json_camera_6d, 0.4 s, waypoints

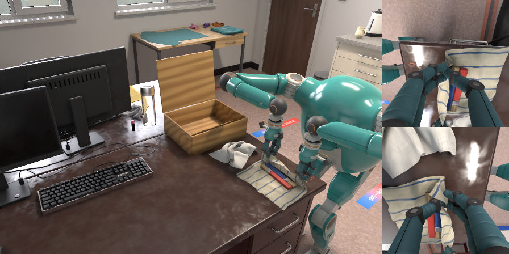R 350 120 1287, -1 86 51, 82 -28 49, 0, tips 0 -6 145, 12 4 147, -12 3 147. L 447 197 1157, -2 86 51, -83 27 -49, 0, tips 0 5 145, 12 -4 146, -12 -3 146. Base. Camera 810, 1 -86 -51
{"right": {"position": [0.350, 0.120, 1.287], "rotation": [-0.568, -0.423, 0.707, 0.823, -0.284, 0.491], "gripper": 0.000, "thumb": [0.000, -0.006, 0.145], "index": [0.012, 0.004, 0.147], "middle": [-0.012, 0.003, 0.147]}, "left": {"position": [0.447, 0.197, 1.157], "rotation": [0.558, 0.432, -0.708, -0.829, 0.268, -0.490], "gripper": 0.000, "thumb": [0.000, 0.005, 0.145], "index": [0.012, -0.004, 0.146], "middle": [-0.012, -0.003, 0.146]}, "base": [0.000, 0.000, 0.000]}

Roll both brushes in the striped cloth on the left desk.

{"right": {"position": [0.325, 0.128, 1.274], "rotation": [-0.559, -0.431, 0.708, 0.829, -0.283, 0.482], "gripper": 0.000, "thumb": [0.000, 0.022, 0.127], "index": [0.012, -0.019, 0.134], "middle": [-0.012, -0.021, 0.133]}, "left": {"position": [0.422, 0.204, 1.144], "rotation": [0.558, 0.432, -0.709, -0.829, 0.268, -0.490], "gripper": 0.000, "thumb": [0.000, -0.023, 0.127], "index": [0.012, 0.017, 0.134], "middle": [-0.012, 0.018, 0.134]}, "base": [0.000, -0.001, 0.000]}
